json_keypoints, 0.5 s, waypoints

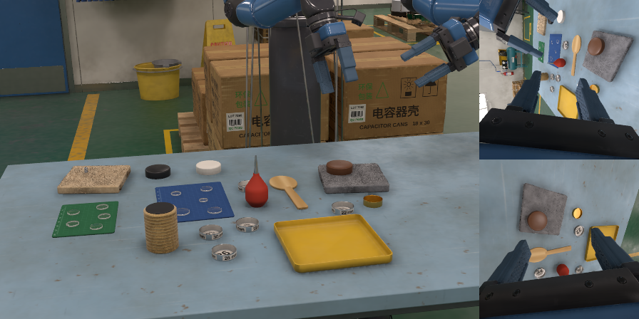R 535 86 1022, 37 24 -90, 79 43 44, 94. L 573 243 1057, 6 -86 -50, -4 50 -87, 55. Base. Camera 2040 -29 1372, -94 -7 -33, -6 100 -3
{"right": {"points": [491.3, 57.5, 1129.9, 490.2, 61.8, 997.1, 580.1, 111.1, 1047.0]}, "left": {"points": [565.7, 346.8, 1117.1, 571.7, 261.8, 1024.6, 574.4, 224.4, 1089.6]}, "base": [0.0, 0.0, 0.000]}

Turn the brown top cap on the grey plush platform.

{"right": {"points": [492.4, 57.2, 1005.8, 491.4, 61.5, 873.1, 581.3, 110.8, 922.9]}, "left": {"points": [566.9, 346.9, 992.9, 573.0, 262.0, 900.4, 575.7, 224.6, 965.4]}}
